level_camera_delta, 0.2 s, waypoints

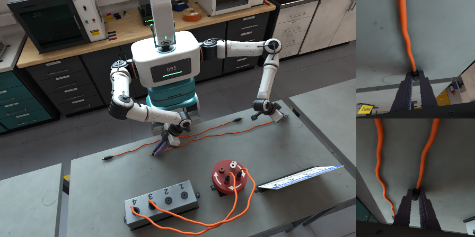R -199 932 564, -63 75 -21, 31 0 -95, 16. L 523 932 763, 69 68 25, -34 0 94, 16. Base. Camera 951, -7 76 65, 100 9 0

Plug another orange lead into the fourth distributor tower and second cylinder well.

R499485501498504499484 L497485499497497501485
